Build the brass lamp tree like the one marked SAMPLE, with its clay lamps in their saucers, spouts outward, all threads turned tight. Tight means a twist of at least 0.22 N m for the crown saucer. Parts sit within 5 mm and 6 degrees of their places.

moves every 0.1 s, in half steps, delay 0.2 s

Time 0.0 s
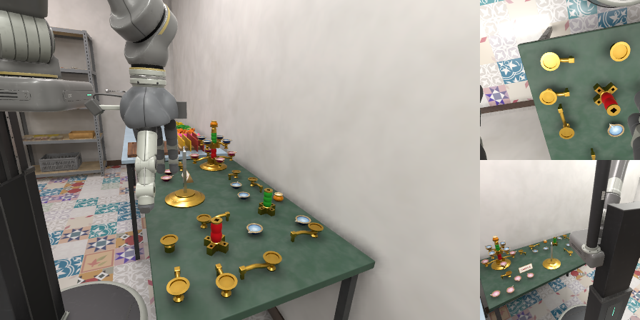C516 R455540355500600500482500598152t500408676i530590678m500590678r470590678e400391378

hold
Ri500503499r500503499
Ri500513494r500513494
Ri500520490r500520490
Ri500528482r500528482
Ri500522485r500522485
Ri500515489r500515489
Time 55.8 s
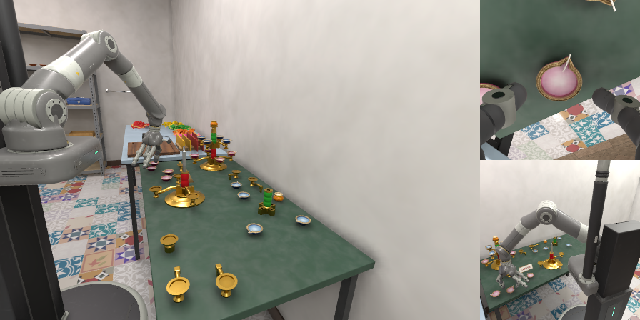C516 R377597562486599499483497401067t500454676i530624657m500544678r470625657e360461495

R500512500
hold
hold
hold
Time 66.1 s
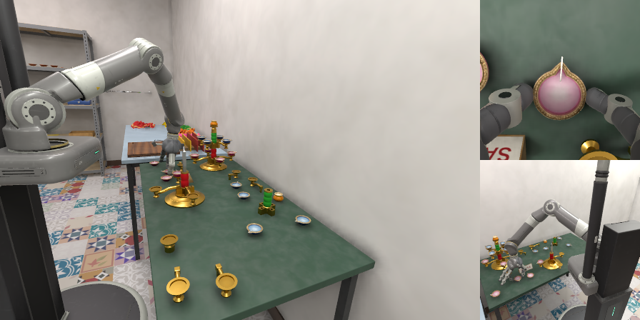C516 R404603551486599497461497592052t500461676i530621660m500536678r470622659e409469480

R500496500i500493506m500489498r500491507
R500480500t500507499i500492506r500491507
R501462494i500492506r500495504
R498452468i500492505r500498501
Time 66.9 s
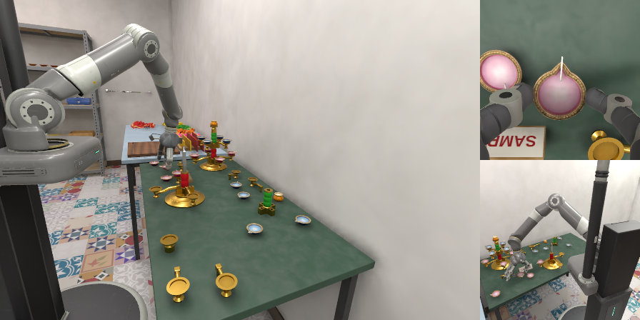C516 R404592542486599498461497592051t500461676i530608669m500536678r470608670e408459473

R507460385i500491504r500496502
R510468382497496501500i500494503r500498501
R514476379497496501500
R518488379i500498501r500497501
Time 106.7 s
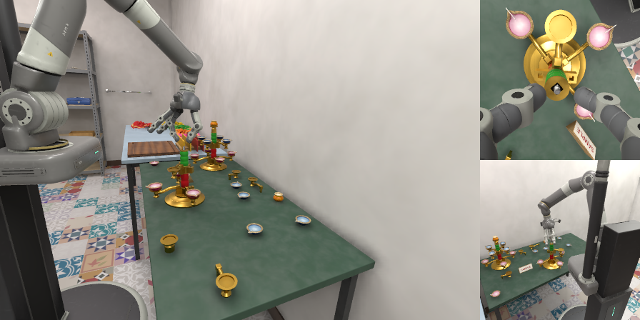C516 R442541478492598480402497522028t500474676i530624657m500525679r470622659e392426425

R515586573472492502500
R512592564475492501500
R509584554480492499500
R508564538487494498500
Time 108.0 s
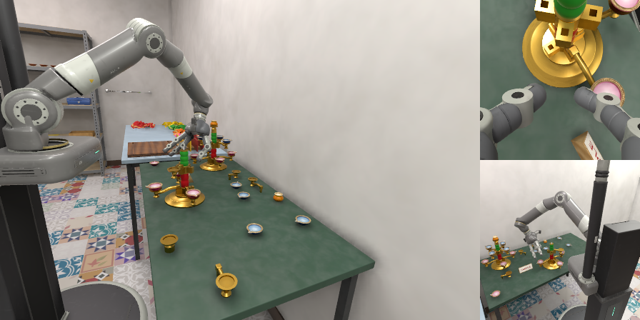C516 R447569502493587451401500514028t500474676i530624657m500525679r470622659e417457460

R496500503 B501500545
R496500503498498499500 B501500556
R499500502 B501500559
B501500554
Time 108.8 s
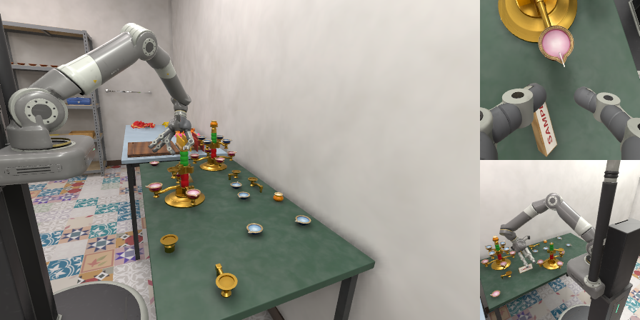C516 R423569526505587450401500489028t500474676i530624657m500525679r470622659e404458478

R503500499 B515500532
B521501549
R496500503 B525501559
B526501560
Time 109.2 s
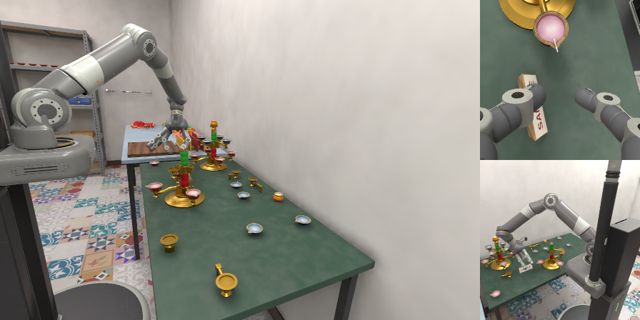C516 R419569532508587451401500483028t500474676i530624657m500525679r470622659e403458483

B524501556
B519501545
B512500528
R502500496
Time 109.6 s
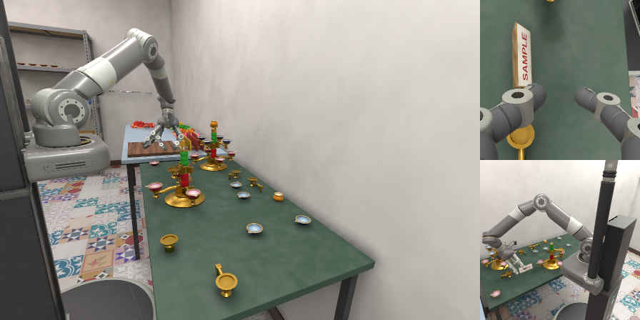C516 R406569550517587453406500466028t500474676i530624657m500525679r470622659e398458498

R504500496
hold
hold
hold
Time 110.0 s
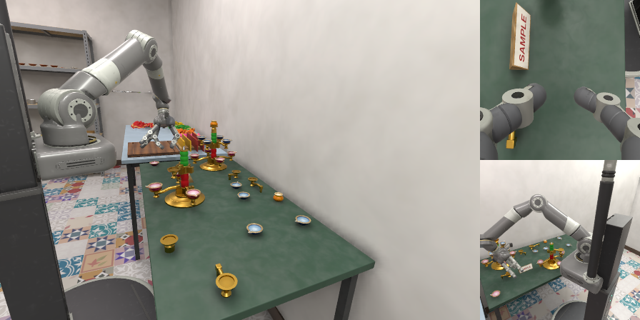C516 R402569554519587454408500461028t500474676i530624657m500525679r470622659e397458502

hold
R506516523
R512534551
R519554577
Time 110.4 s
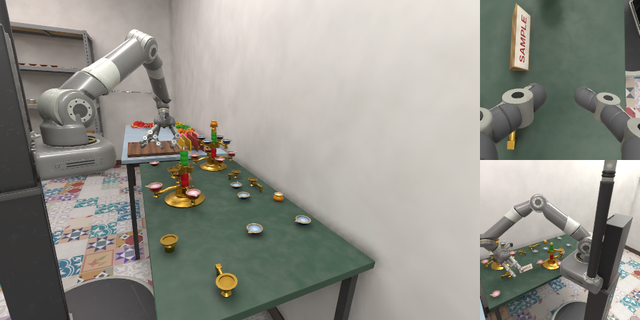C516 R402569554519587454408500462028t500474676i530624657m500525679r470622659e397457502

R524562590
R530564587
R529558575503500499500
R524544555
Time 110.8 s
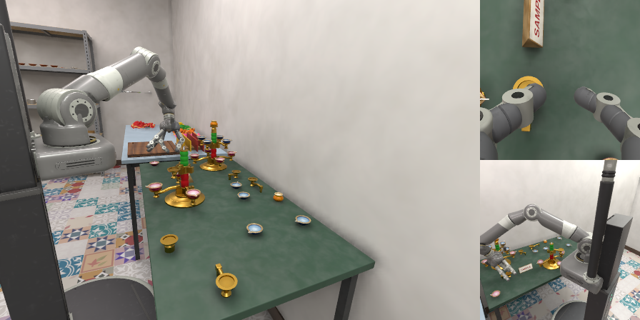C516 R406579569519586453408500462028t500474676i530624657m500525679r470622659e395474514

R518530536503500499500
R511514519
R504504506
hold
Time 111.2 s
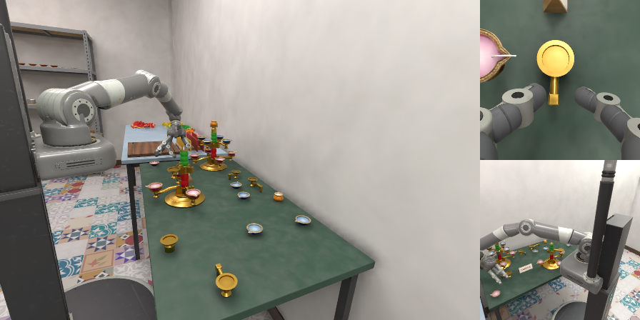C516 R411589582519587453407500463028t500474676i530624657m500525679r470622659e391494522

hold
R505524491
R509546482
R510548480
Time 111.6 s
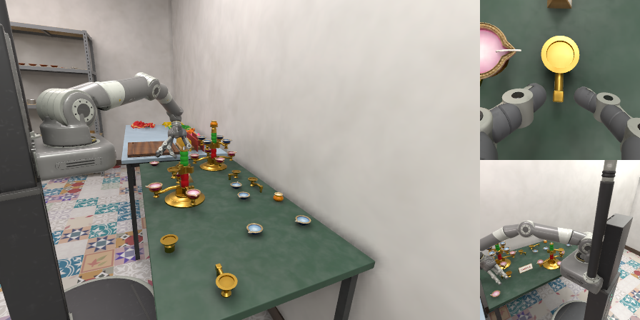C516 R412590583519587454407500462028t500474676i530624657m500525679r470622659e391495522

R505536485
R504524488
R504514493
R502506496
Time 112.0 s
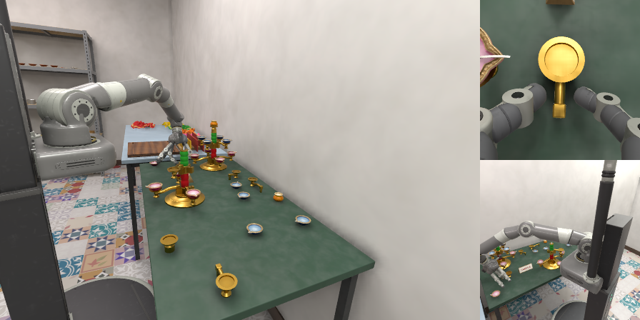C516 R413599579519587454407500462028t500474676i530624657m500525679r470622659e394497522

hold
hold
hold
R500500500t500504500m500495499r500503497
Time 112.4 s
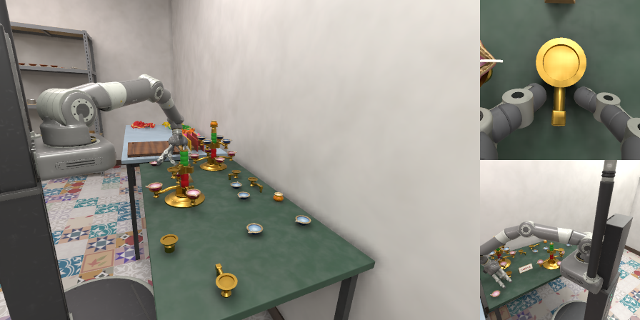C516 R414601578519587454407500462028t500474676i530624657m500525679r470622659e395497522

Rt500505500m500494499
Rm500494500
Rt500505500m500495500r500503497
Rt500505500m500495500
Rm500495500
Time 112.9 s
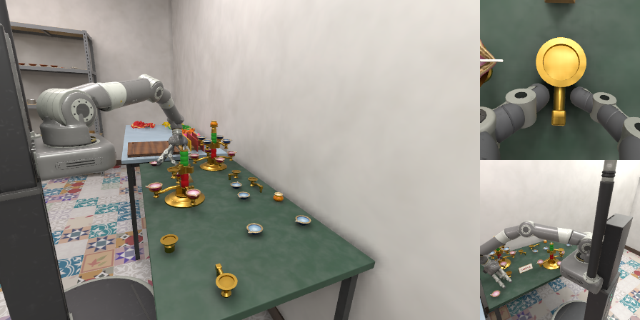C516 R414601578519587454407500462019t500477676i530624657m500520678r470622660e395497522

Rt500505500m500495500
Rt500505500m500495500
Rt500501500m500498500
Rt500509496i500497503m500485493r500502498
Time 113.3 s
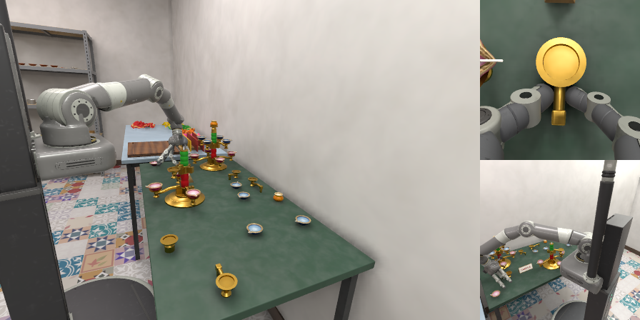C516 R414601578519587454407500462010t500482676i530624657m500515678r470621660e395497522

Rt500517492i500493506m500471485r500498502
Rt500524487i500493506m500463478r500494505
R500498500t500523488i500492506r500492506
R495490502t500524488i500492506m500464479r500492506
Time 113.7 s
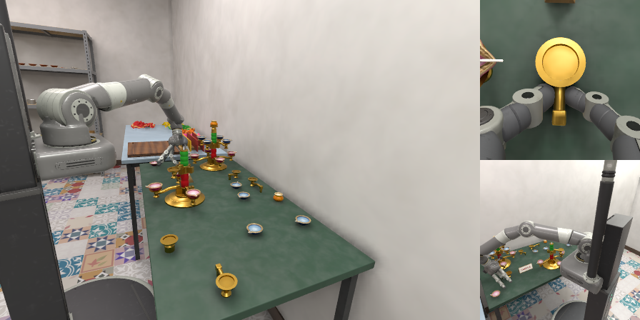C516 R414601578519587454407500462006t500484676i530622659m500513678r470620661e395497522

R487480503t500523489i500492506r500493505
R483468503i500492505r500494504
R483460498500502500500i500492505r500495503
R482458482502510501500i500493504
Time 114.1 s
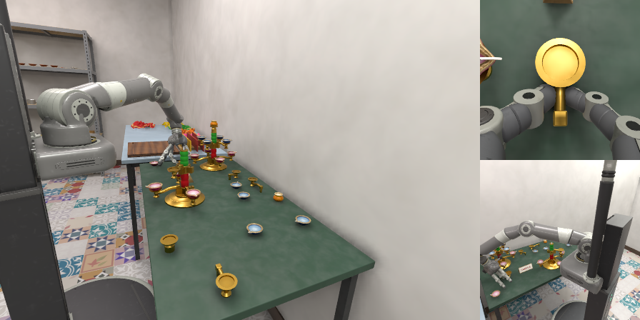C516 R412599578519587454407500462005t500485675i530613667m500513678r470611668e394496521

R481458459505522503500i500492504r500496502e536434469
R482452435507536504500i500493504r500495502
R483448418510546503500i500494503r500495503
R492450409510554503500i500494503r500495503
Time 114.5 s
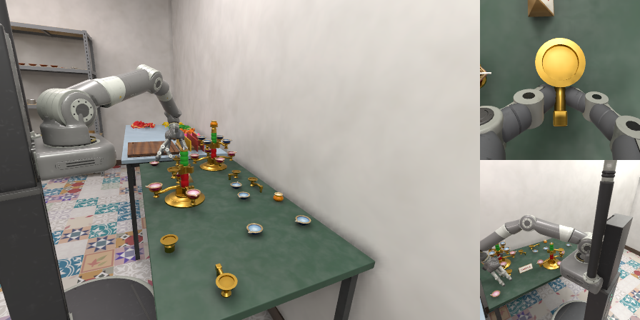C516 R408591574515588455405500470005t500485675i530604672m500513678r470606671e397485518

R504456403508560502500i500496501r500494503
R516462403506564501500i500497501r500497501
R520464403504566502500
R520464403499568502500r500498500
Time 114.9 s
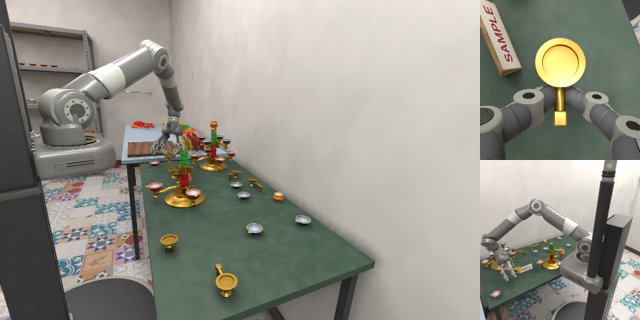C516 R406581555497591460400501509005t500485675i530596676m500513678r470599675e409463501

R520464403499570502500
R519466404499570502500
R522466403496570503500
R524466404496568503500
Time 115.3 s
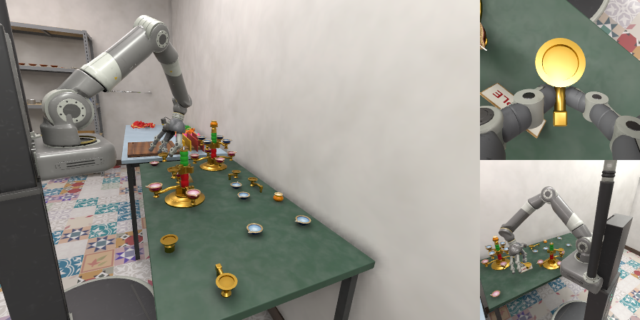C516 R410573534479592468417500556005t500485675i530595676m500513678r470596676e414448480

R524468404498566504500
R527470402497566505500
R532474402496564507500
R540480404496560512500
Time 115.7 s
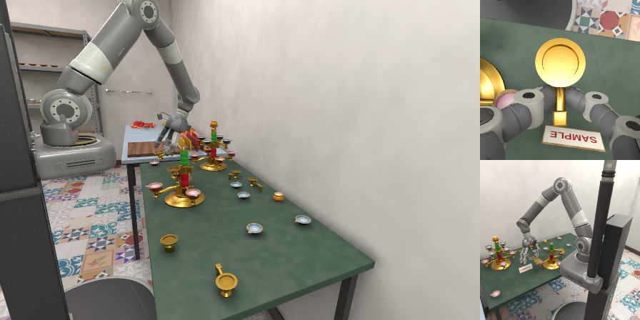C516 R414566513464592483456500590005t500485675i530595676m500513678r470595676e411435459

R546486404497556514500
R550494413499548515500
R550500427500540513500
R542502447500528509500
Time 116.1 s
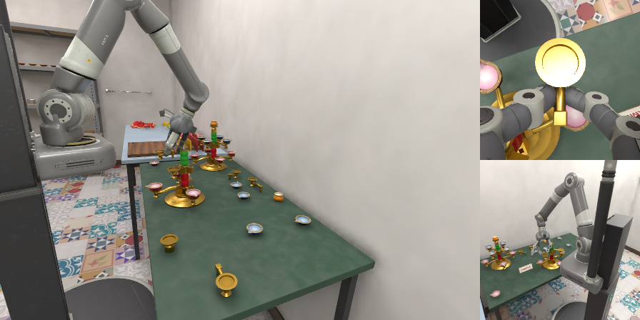C516 R422562493453588501502500600005t500485675i530595676m500513678r470595676e407429444

R529504465500516504500
R515504483499508502500
hold
hold
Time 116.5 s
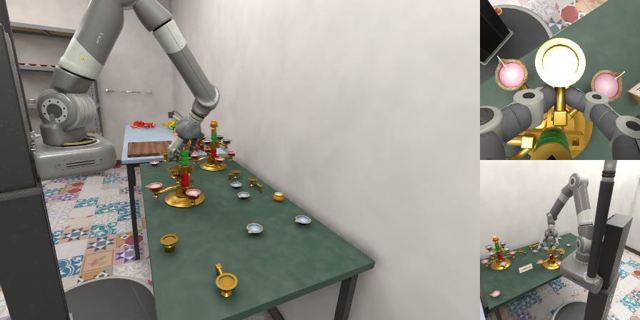C516 R431562480449585513525500597005t500485675i530595676m500513678r470595676e410430437

hold
hold
R498504499503504499500
R496508498503508499500
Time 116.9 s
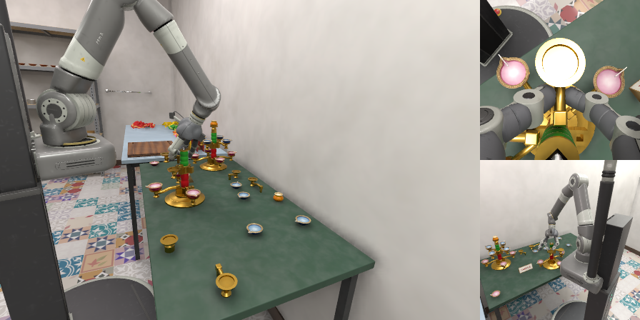C516 R432562480449585513526501597005t500485675i530595676m500513678r470595676e411430437

R497510496503506499500
R500512500
R502518501
R500522500
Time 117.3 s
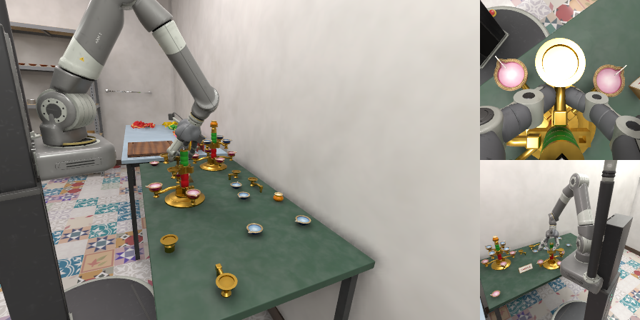C516 R432564480450585517530499595005t500485675i530595676m500513678r470595676e411430436

R501518498
R501512498
R500508500
R500504500
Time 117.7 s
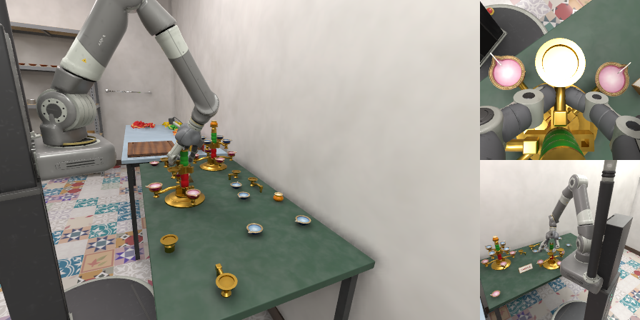C516 R432568480450585517530499596005t500485675i530595676m500513678r470595676e414432437

R500502500
hold
hold
Rt500517492m500471485r500499501
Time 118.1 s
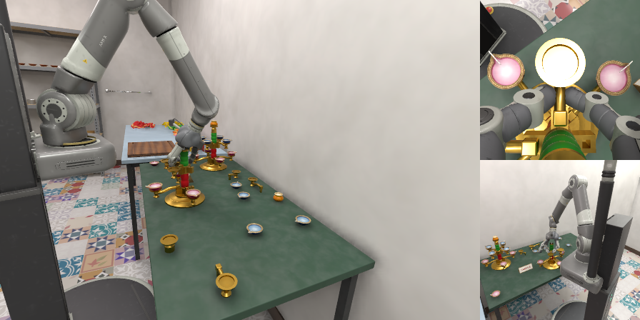C516 R432569480450585517530499595005t500485675i530595676m500513678r470595676e415432437

Rt500506498m500490496r500499500
Rt500499500m500501500r500500499
Rt500498500m500502500r500501500
Rt500497500m500503500r500501500
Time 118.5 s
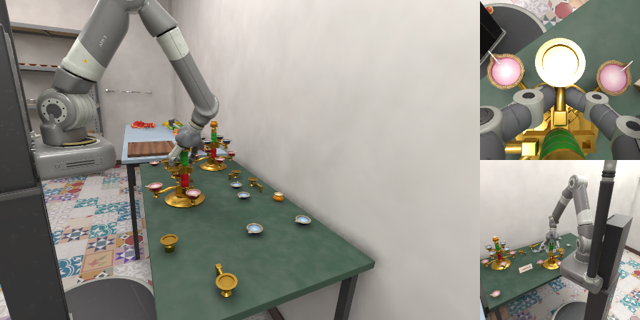C516 R432569480450585517530499595005t500484675i530595676m500513678r470595676e415432437

Rt500496500m500503500
Rt500486500i500514493m500513500r500514493
Rt500479500i500520489m500520500r500520489
Rt500474500i500522486m500525500r500520488
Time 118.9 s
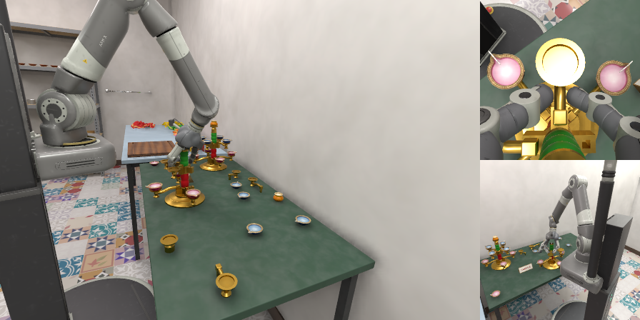C516 R432569480450585517530499595013t500480675i530595676m500517678r470596676e415432437

Rt500481500i500515489r500514490
Ri500511491m500511500r500511491
Ri500507494
hold
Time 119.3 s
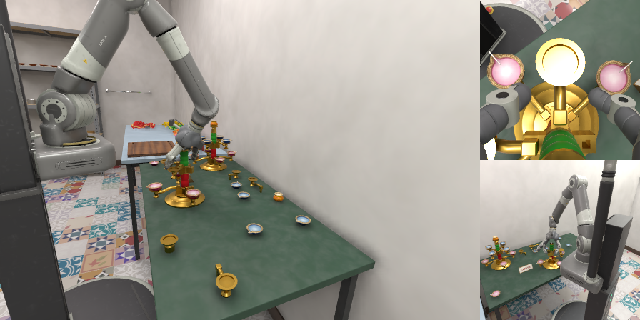C516 R432569480450585517530499595062t500456676i530619662m500542678r470618663e415432437

hold
Ri500501499r500502499
hold
hold
R500498500
